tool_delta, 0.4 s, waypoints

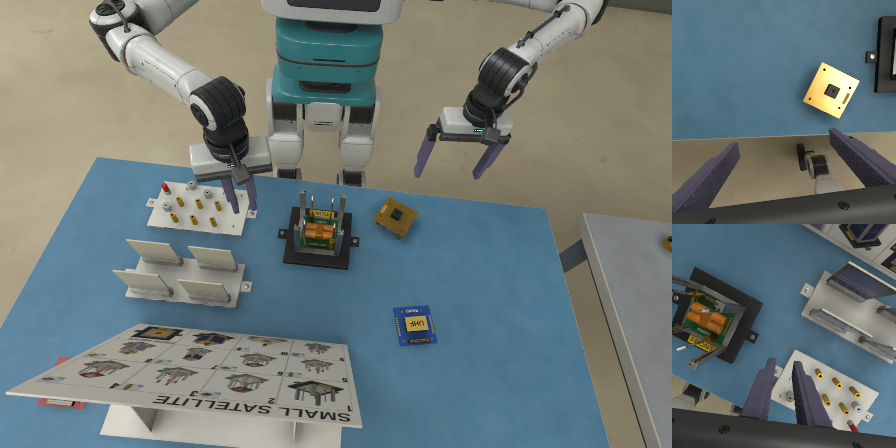R -138 624 409, 1 100 0, -97 0 -26, 24. L 307 614 518, 0 100 0, -100 0 -2, 128. Base. Camera 1603, 7 86 51, 100 -8 0

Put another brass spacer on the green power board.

R461580557499500527500 L500500500500500500500 B500500500
